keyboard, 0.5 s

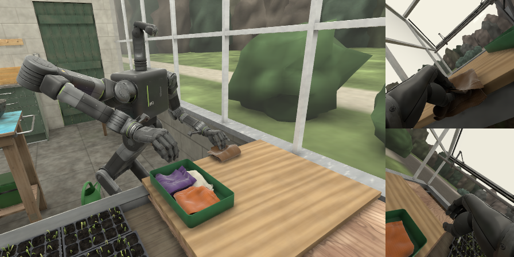R -85 357 675, 50 82 -26, 73 -57 -39, 19, tips 15 30 124, 21 64 126, 4 63 125, -12 64 122, -28 66 110. L 134 576 1178, 41 67 -62, -37 74 56, 0, tips 15 -34 125, 22 -48 125, 4 -46 125, -12 -47 122, -28 -91 109. Base. Camera 1379, -1 36 93, 100 4 0

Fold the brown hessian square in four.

L> a6 w10 k6 l4
